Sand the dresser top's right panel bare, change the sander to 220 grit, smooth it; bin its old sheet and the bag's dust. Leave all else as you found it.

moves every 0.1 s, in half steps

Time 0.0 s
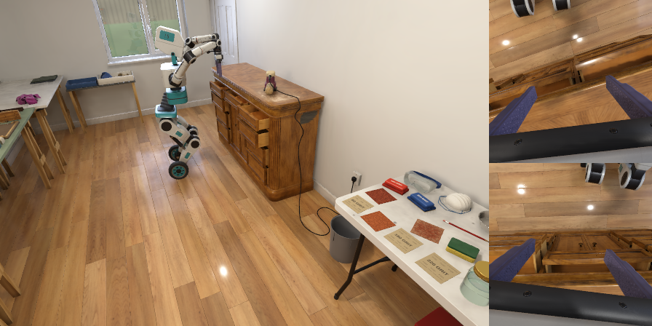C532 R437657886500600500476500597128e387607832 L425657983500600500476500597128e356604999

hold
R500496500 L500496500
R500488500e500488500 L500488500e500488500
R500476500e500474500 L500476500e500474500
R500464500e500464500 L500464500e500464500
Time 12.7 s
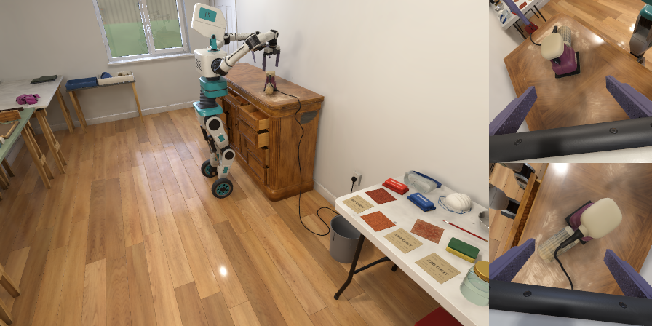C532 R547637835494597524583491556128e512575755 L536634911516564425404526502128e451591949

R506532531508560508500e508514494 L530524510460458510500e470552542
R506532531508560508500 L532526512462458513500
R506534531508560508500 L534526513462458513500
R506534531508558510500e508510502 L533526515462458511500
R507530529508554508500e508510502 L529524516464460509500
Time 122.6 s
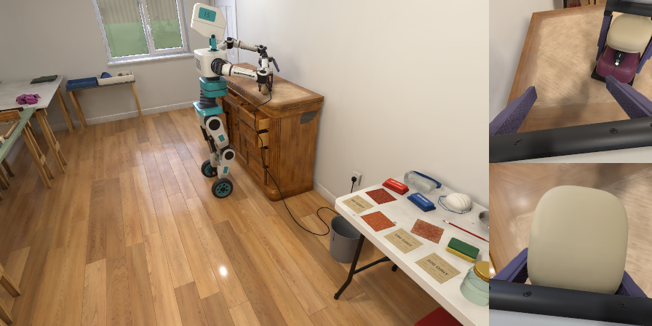C532 R538680859503593537600500491098e527634761 L556659895535564432412499453128e460599945

L495524449501502498500
L496524451
L497520458
L498516467498500499500
L500510475
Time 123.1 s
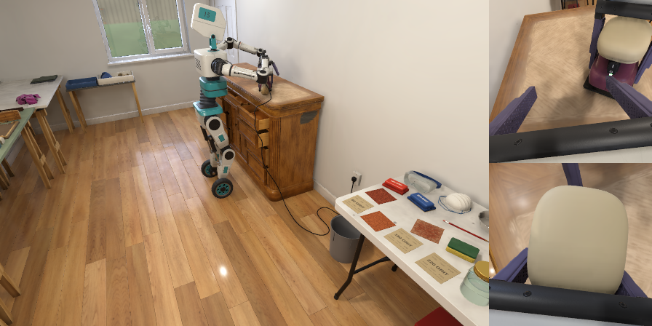C532 R538680859503593537600500491098e527634762 L554664883536563431411500454128e460599944

L500504484
L501500488
L501502488
hold
hold
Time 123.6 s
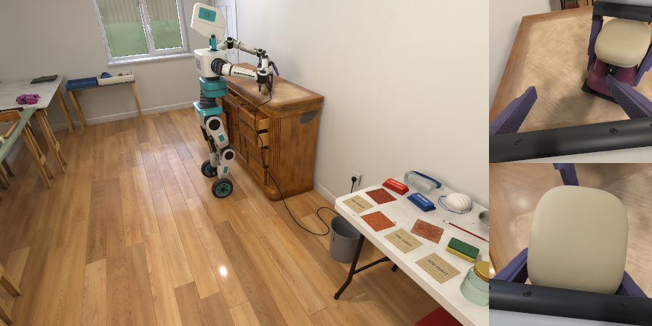C532 R538680859503593537600500491098e527634761 L554664881536564432411501454127e460599944

hold
hold
hold
R503516490 L505494520498500501500
R505498489492494500500 L504486538496500501500
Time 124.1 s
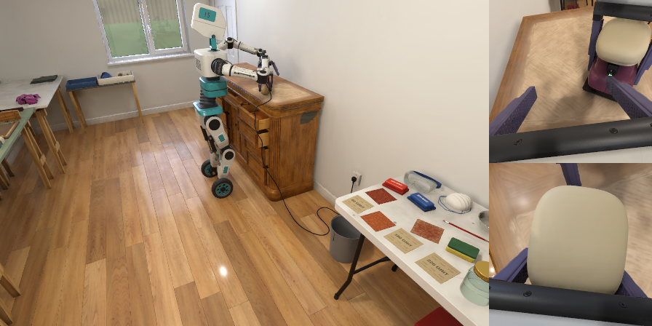C532 R538680858502593537600500492098e527634761 L555663884536563431411501454128e460599944

R512474485492488500500 L497484528488502497500
R522448481494480498500 L487482501479504492500e481524524
R530426481502474499500 L479480476472504489500
R535422476502472499500 L475478460469504486500
R538424475502472501500 L472478456467504485500
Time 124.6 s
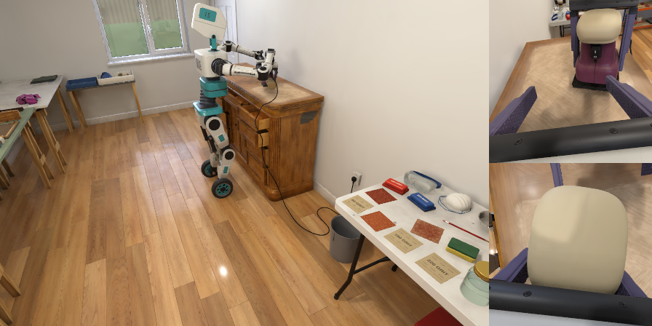C532 R546667852495594534599501512098e528628761 L550658880538542418409499458128e455607951

R536424474502472501500 L474478456465504485500
R536426474501472498500 L479478455467504485500
R536426474501472498500 L486476457471502486500
R536426474501472498500 L500476459474500487500
R534430474501476498500 L511478459476500490500
